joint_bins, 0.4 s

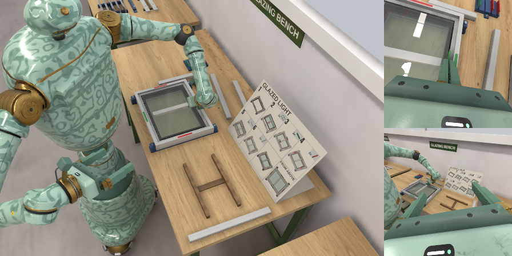R joints 17 66 10 111 -67 79 -89, 407 -284 1311, 30 94 -18, 93 -24 29, 110. L joints 78 40 -113 84 128 -126 49, 360 361 933, -49 49 -72, 70 72 1, 3. Torso joints 440. Base. Camera 795 -643 2017, -26 59 -76, 91 41 0

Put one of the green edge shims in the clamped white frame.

128 128 128 128 128 128 128 255 126 125 127 125 126 128 130 0 128 128 128 128
